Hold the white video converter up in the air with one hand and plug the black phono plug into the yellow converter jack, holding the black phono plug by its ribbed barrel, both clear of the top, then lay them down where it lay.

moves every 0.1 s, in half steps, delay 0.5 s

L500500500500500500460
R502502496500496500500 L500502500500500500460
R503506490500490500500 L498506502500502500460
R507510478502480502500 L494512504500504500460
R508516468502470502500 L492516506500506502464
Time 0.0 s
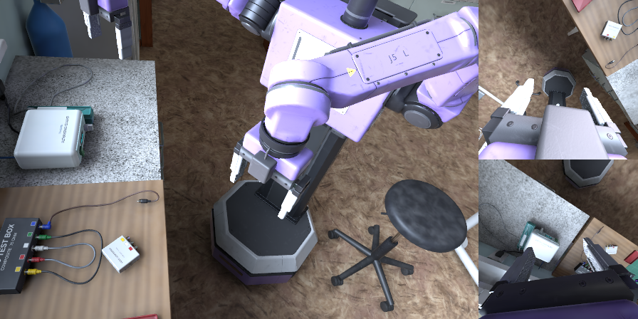C549 R445614418500600500579500438094e466587495 L529618329500600500421500562094e606546360

R510520459502462502500 L490520509498508502500
R510524457502458504500 L490524509498510502500
R512524455502456504500 L489528511498512502500
R512524455502456504500 L485532513498514502500
R511524453502456502500 L483536515498514504500
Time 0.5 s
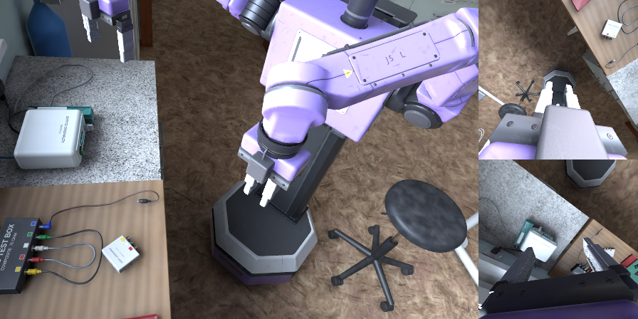C549 R446615416499600501583501445094e466586493 L529619330500600500422500563018e605546360

R511524453502456502500 L483540515498516504500
R511524453500456502500 L481542517498516504500
R511524453500456504500 L481540517498518504500
R511524453500456504500 L481540517498518504500
R512524455502456504500 L481542517498518504500
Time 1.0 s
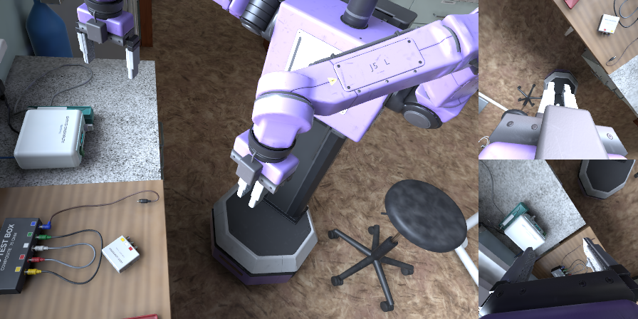C549 R448621405496600503598504479094e464584484 L525626332498600498429500571018e603547359

R511524453502456504500 L481542517498516504500
R511524453502456504500 L481542517498516504500
R511524453502456502500 L481542517498516504500
R511524453502456502500 L481542517498518504500
R511526453502456504500 L481542517498516504500e483520489
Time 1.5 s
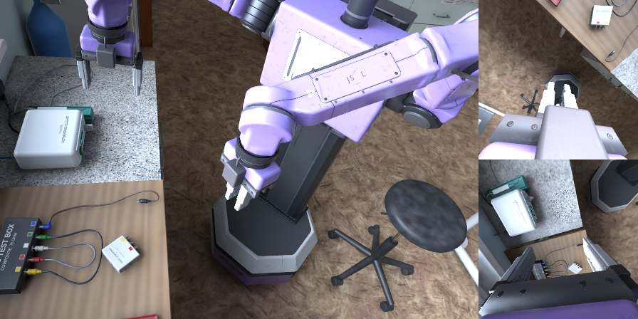C549 R451626395494600502599506511094e463583477 L521635336495600498439499579018e600550358

R511524453500456504500 L481542517498516504500
R511524453500456504500 L481542517498516504500
R511522453502456502500 L481542517498518504500
R511524453502456502500 L479540517498518504500
R511524453502456504500 L481542517498518504500
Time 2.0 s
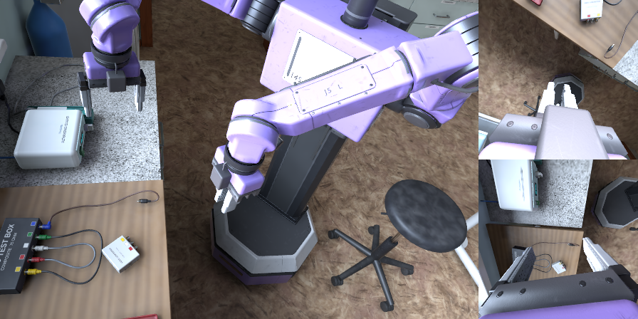C549 R453632384491600502589507545094e464582468 L517645340492600497450498587018e596553357

R511524453500456504500 L481542517498516504500
R511524453502456504500 L481542517498516504500
R511524453502456502500 L481540517496516504500
R511524453502456504500 L481540517498518504500
R511524453500456504500 L481540515498516504500
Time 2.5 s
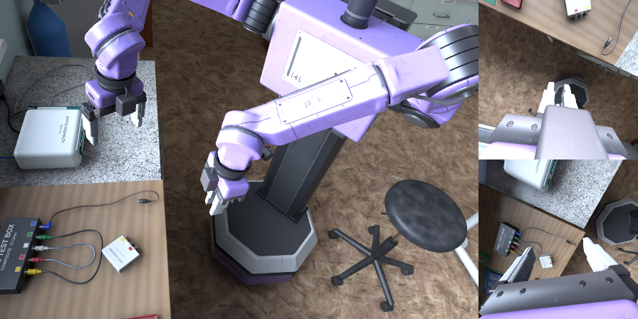C549 R456638372488599500564508576094e465583456 L512656344488599497464498593018e590559355

R511524451500456504500 L483538515498514504500
R513526451502456502500 L485532513498512502500
R513524453502456502500 L487528513498512502500
R513524453502456504500 L489524511498510502500
R511524453500456504500 L492520508498508502500
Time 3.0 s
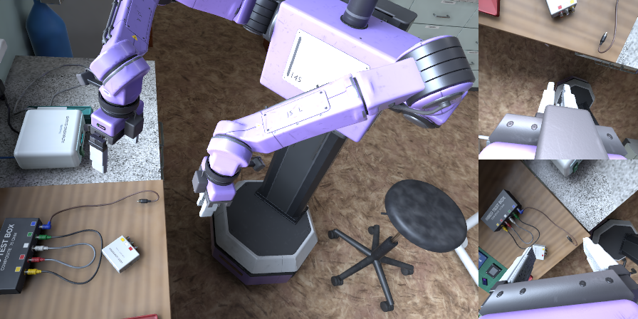C549 R458644362486599497537507593094e467585448 L508664347486599498475499597018e586563355

R511526453500456504500 L494514506500506502500
R511526453502456504500 L494512506500506502500
R511528453502456504500 L496508504
R511530453502456502500
R512532455500456502500
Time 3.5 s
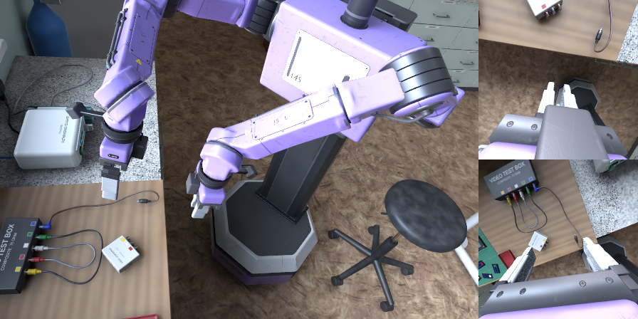C549 R462650350486599494498506600094e471588437 L504672350484599497485500599018e581568355

R512534455500456504500
R510538457500456504500
R510544459502456504500
R506556466502458504500
R502570472502460504500
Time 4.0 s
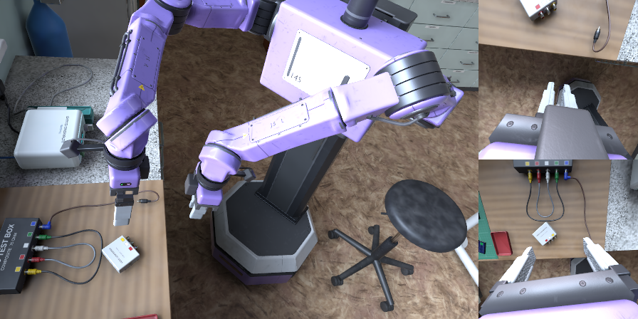C549 R464656341486599491467504594094e475591430 L503674351483598498487500599018e581570355

R499574482500468502500
R498564492500478502500
R498542496500488500500
R500520500500494500500
hold
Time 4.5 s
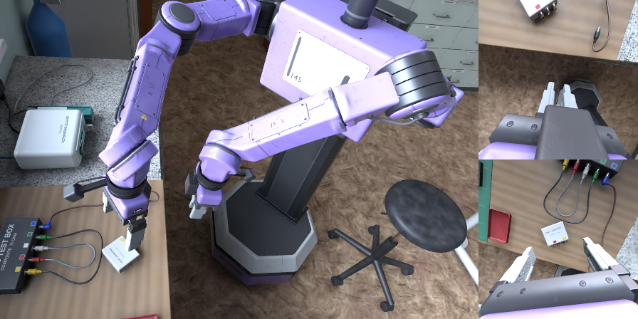C549 R466667331487599489436501577094e481598421 L503674351483598498487500599018e581570355

hold
L500500500
hold
hold
hold
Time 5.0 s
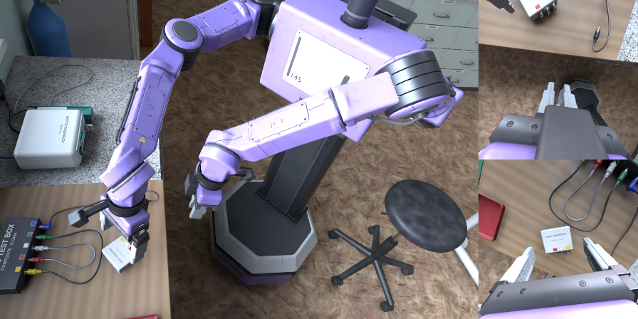C549 R466677330489599488426500567094e485606418 L503674351483598498487500599018e581570355

hold
R496510494498500502486
R491524488496500504500
R489542485494500504500
R489550485496502504500
R491548488
R496536494498500502500
R500520498
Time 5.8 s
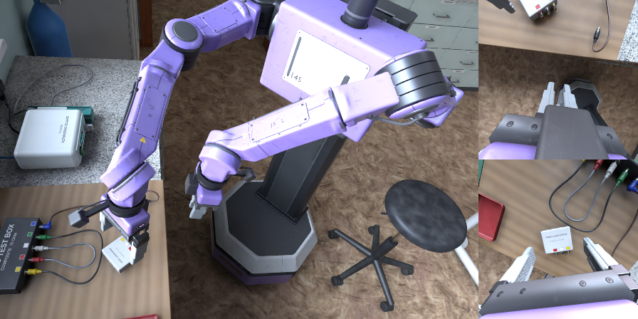C549 R465678329488598487426500567081e484606418 L503674351483598498487500599018e581570355

hold
hold
hold
hold
R498500500500500500460
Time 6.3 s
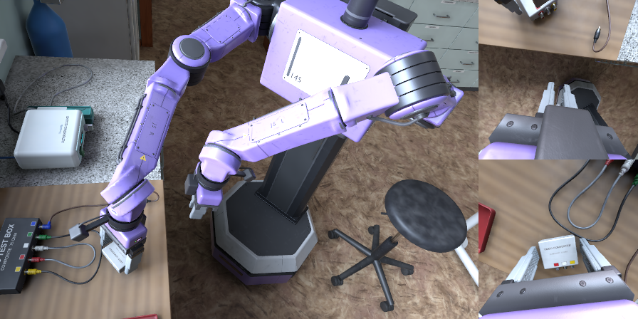C549 R464688327486598485426500568080e489614414 L503674351483598498487500599018e581570355

R498500500500500500460
R500500500500500500460
R500500500500500500490
R500500500500500500490
R500500500500500500490
R502492500498500498500
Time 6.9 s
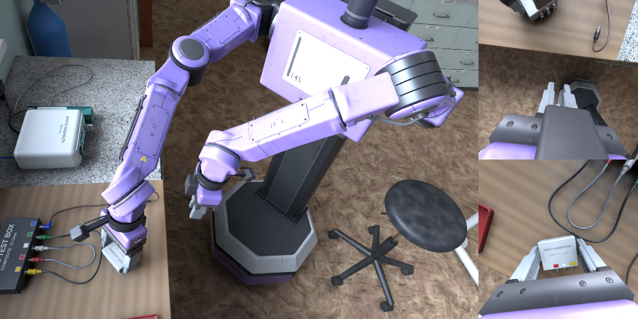C549 R463689326486598484426500568065e489614414 L503674351483598498487500599018e581570355

R502476498494502494500
R500458498485504491500
R500444500477506485500
R494440506471506480500 L492500504
R489448515467506476500 L480504509
R483458521465506476500 L461510516
R479466523465506476500 L441514523500502502500e465542514
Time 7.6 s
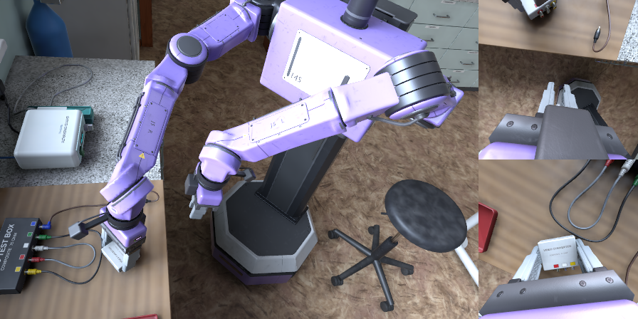C549 R463685326488597481427505568065e486612417 L503674351483598498487500599018e581570355

R477470525465506474500 L423518528e455556522
R475474527465506474500 L412520533498502504500e451568529
R476476529465508476500 L410520535498502504500e453582527
R474478531463508476500 L414518535498502504500e461590524
R474478531465508476500 L429516528500502504500e467584524
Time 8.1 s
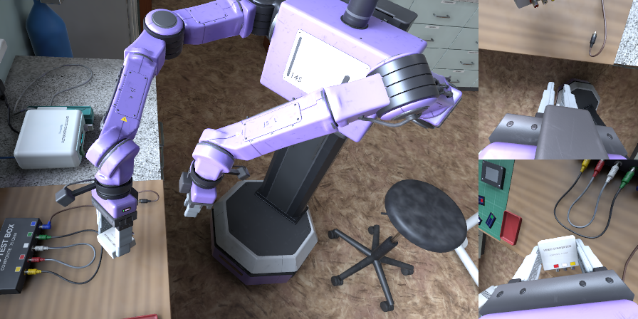C549 R461674329502590457434534567065e471609435 L497675354483598498488500599018e576574357

R476478529467506478500 L447512519e479570521
R479480523473504481500 L466508510e487546517
R485486517479504487500 Le494522508
R491492511487502491500 L496500500498500502500
R496498504494502496500 L500500500
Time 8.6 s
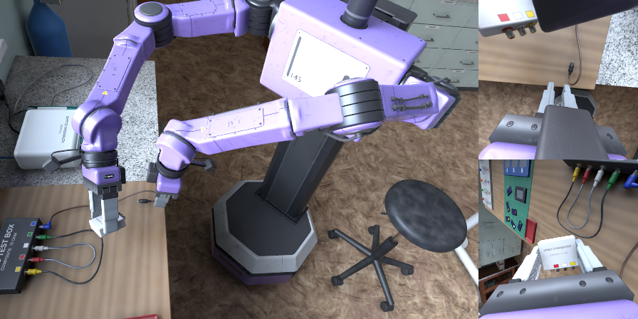C549 R456669335514575435446561558065e464615451 L479679360481598498489500599018e568589361

hold
R502500500
hold
hold
hold
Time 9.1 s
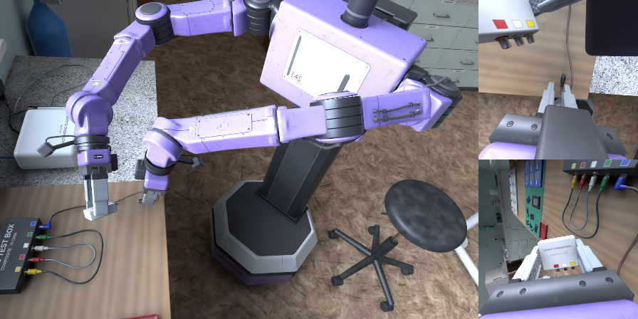C549 R452665340520560423456576548065e463620462 L474681362480598498490500599018e564599365

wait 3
L500504500
L498512500e500516500
L496520500500502502500e500526496
L494524500
L496524500
L496518502500502500500
L498512506
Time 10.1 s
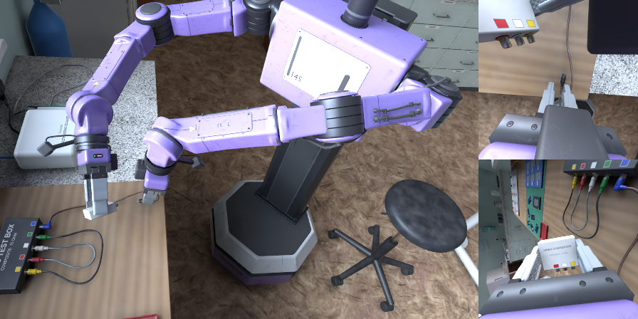C549 R452665340519560422456576548065e463620463 L474681362480598498490500599018e564598365

L499506510
L499504512
L499504512
L500508508
L500512504
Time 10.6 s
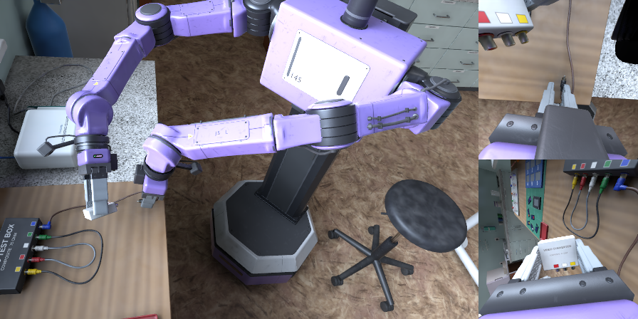C549 R452665340519560422456576548065e463621463 L473686362479598498491500600018e564604365

L502514502
L500512500
Le504512496
hold
hold
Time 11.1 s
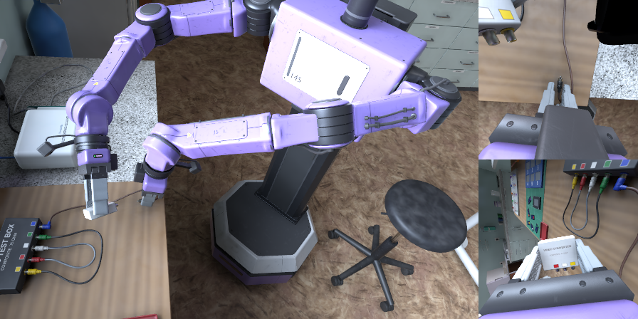C549 R452665340519560422456576548065e463621463 L472687365479598498491500600018e563605367

hold
hold
L500500500500500500482
hold
hold
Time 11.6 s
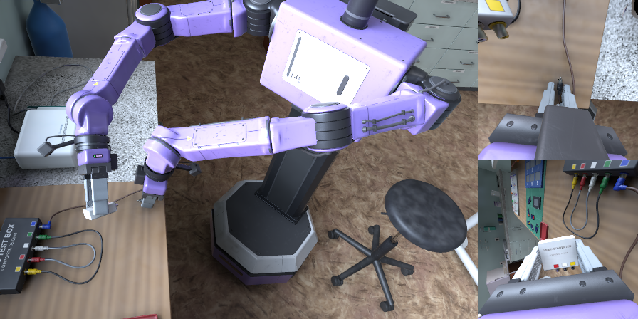C549 R452665340519560422456576548065e463621463 L472689365479598498491500600018e563607366

hold
hold
hold
L500492498502498502500
L500480496506496504500
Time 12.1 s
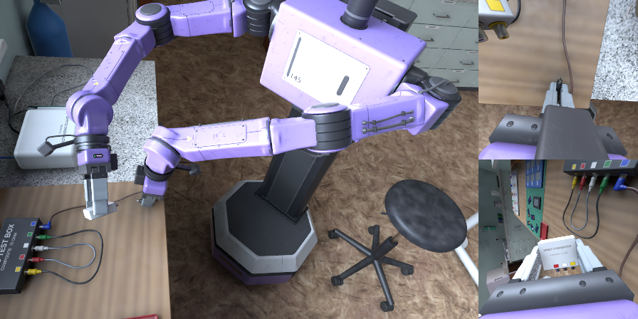C549 R452665340519560422456576548065e463621463 L472689365479598498491500600010e563608366

L500466492512490507500
L499454488521486509500
L499450484527482513500
L497456482529480514500
L497466484531478516500
L497474484531478516500
L497478484531478516500
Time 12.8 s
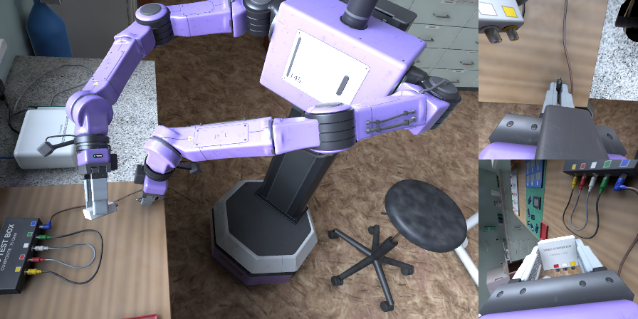C549 R452665340519560422456576547065e463621463 L472685364476597502487495599010e565603362

L497482482531478516500
L497484484531478516500
L497484484531478516500
R506498500 L497486486527482515500
R516498499500498498500 L497488486523484513500
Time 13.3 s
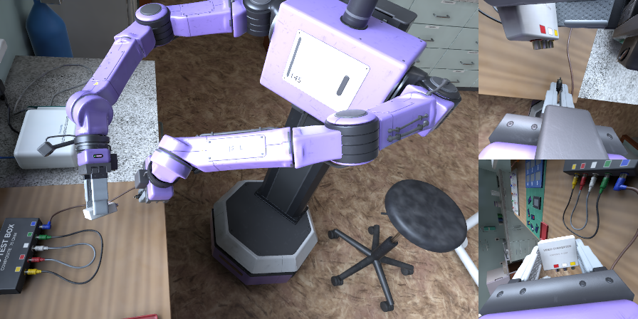C549 R452665340519560422456576548065e463621463 L471677361464592517475473593010e571600353

R524498499 L497492490517488509500
R528498498500498498500 L498492492512490507500
R522498499500498498500 L498494494510492505500
L500494494510494505500
R504498500 L500496496508496506500
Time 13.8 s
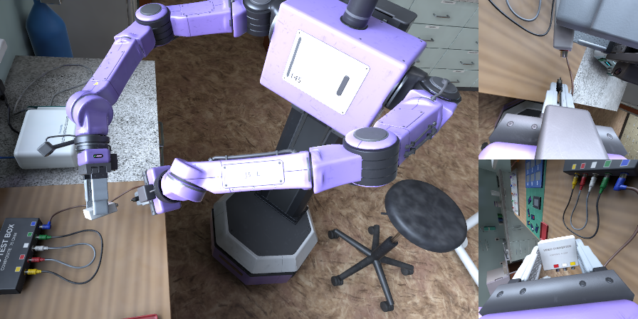C549 R452665340519560422456576548065e463621463 L471673357449581530465448578010e578603344

hold
hold
R500500502
hold
hold
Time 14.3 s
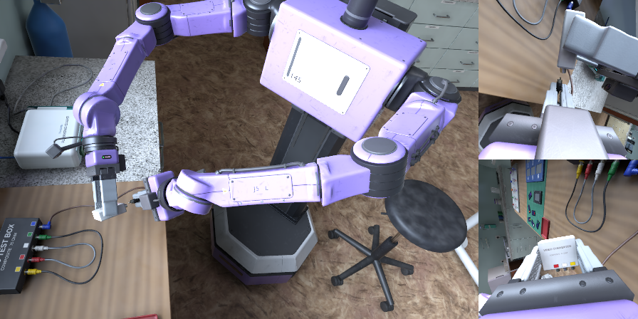C549 R457665339521560423456577547065e463621463 L470672355442574534462438569010e582605341

hold
hold
hold
hold
L494498498500496498500
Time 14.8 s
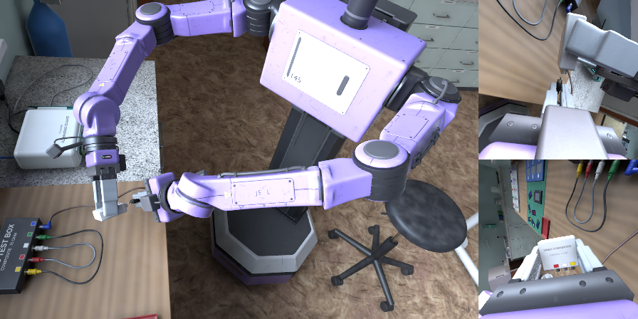C549 R457665339522559423456577547065e463621463 L470671355441572536463436567010e582606340

L490498495502494498500
L488498495
L492500494
L494498496
L496498494
L496498496
L494500496
R502500500 L494500496
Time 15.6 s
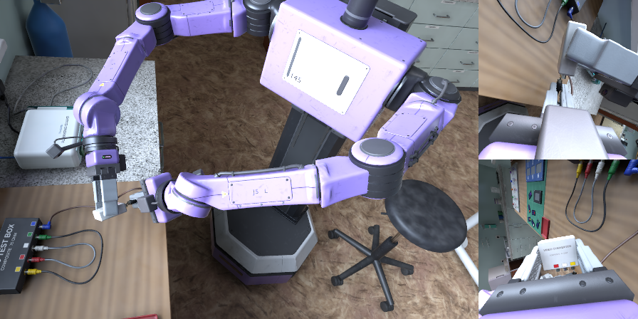C549 R457665339522559423456577547065e463621463 L468671354441573535460436566010e581606342

R504500502502500500500 L494500496
L496500496
L496498496
hold
hold
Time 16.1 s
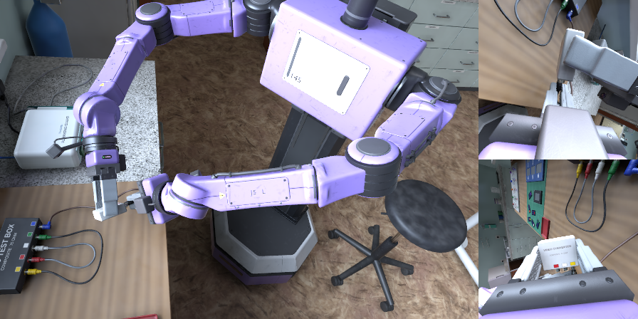C549 R457665339521559423456577547065e463621463 L467671353441573535460436566010e580607343

hold
R506498504 L494500496
R508498504502498496500 L492498494498498502500
R510500505 L490498493
R512500505 L489498491498496502500
R514500505 L489498489
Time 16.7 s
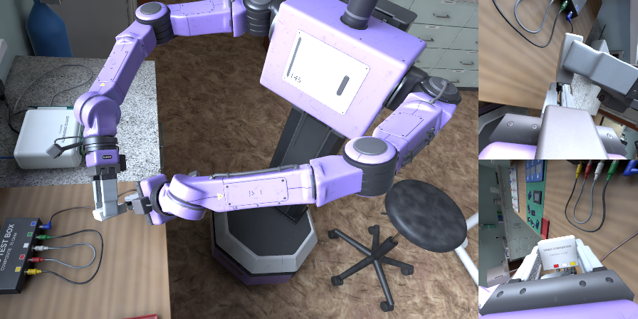C549 R457665339521560423456576547065e462621463 L466671352441573535460436566010e579607344

R516500505504498494500 L489498489
hold
R512500505
R510500501
R506498500502500496500 L496498492
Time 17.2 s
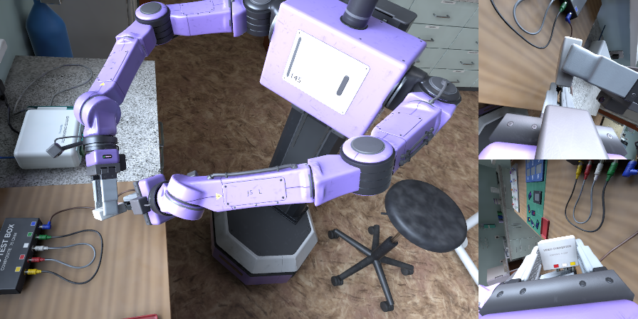C549 R457665340521560422455576547065e462621464 L466671352441573535461436566010e578608344

R504498498502500498500 L498498494500498500500
R502498498500500498500 L500500498
R500498498500500500500 L502500502500500500500
R498498498
L504500504
hold
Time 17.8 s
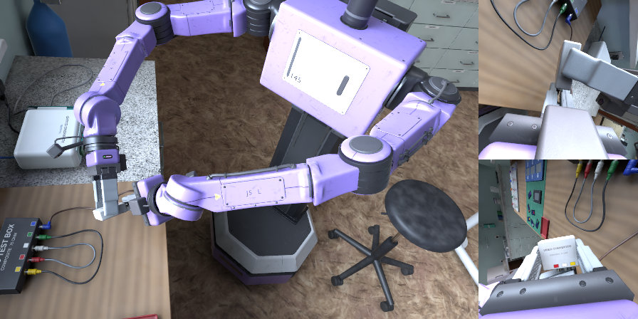C549 R457665340521560423456576547065e462621463 L465671352441573535460436566010e578608345

hold
hold
L500500502502502498516
L498500500
R498498498 L496498498
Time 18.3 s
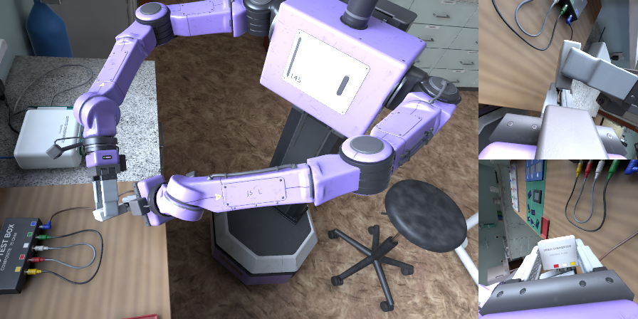C549 R457665339522560423456576547065e463621463 L465671351440573534460436566010e578608345

L500496498
L512488495
R502500500 L526474493e532478470
R504504498504498504500 L548458493
R508508494510498507500 L566446502
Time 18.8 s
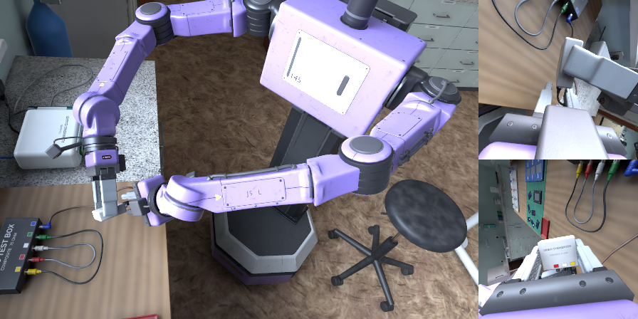C549 R457665339521560423456576547065e463621463 L465671351441573535460436566026e578608345

R509514487519496515500 L583442522
R513518483525496519500 L590446543
R513520481531494522500 L589454557
R513522479533494524500 L581462558e563434483
R513524479535494526500 L563470545
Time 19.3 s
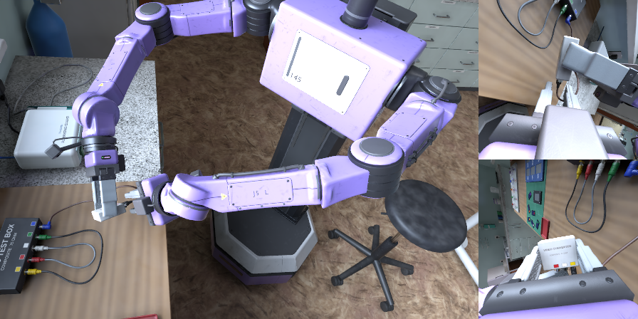C549 R456665339521560423456576547065e463620462 L469667350441573535460436566026e582605341

R513524479535494526500 L544480532
R513524479535494524500 L525490517
R513524479535494524500
R513524481535494524500
R513526481535494526500
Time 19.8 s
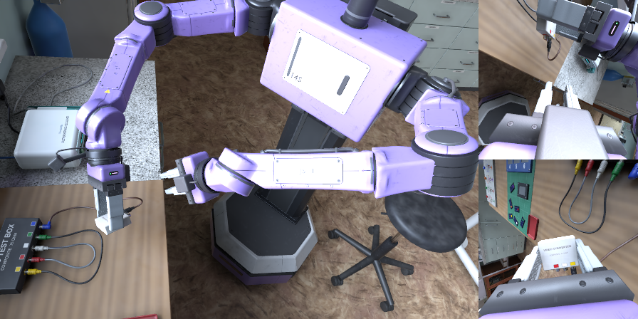C549 R459670335514577438444558559065e464614451 L488655359441573535460436566026e599586332

R513530481535492526500
R513534481533494524500
R509542485525496519500
R506548492515498511500
R502546498506498506500
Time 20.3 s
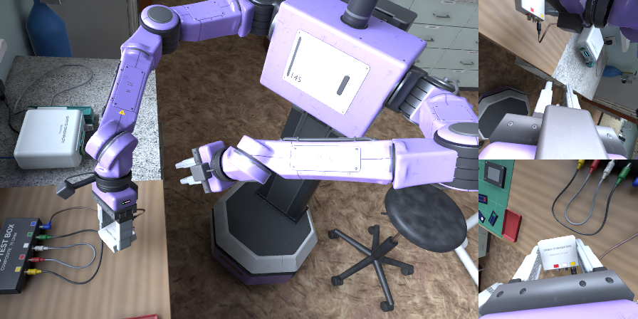C549 R462676330500593462432528568065e471608433 L494652363441573535460436566026e604582332

R500534500
R500520500
hold
hold
hold
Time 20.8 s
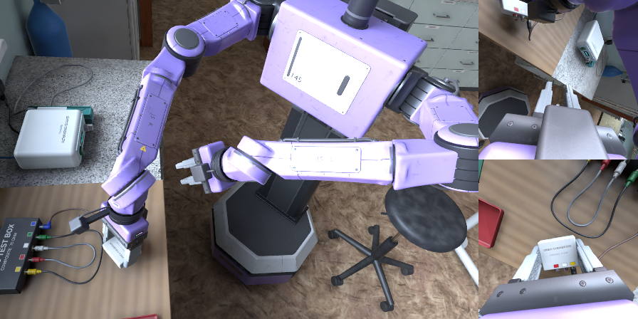C549 R465684327486598484427501568065e487610416 L494652363441573535460436566026e603582332

hold
R500502502502500500521
hold
hold
hold
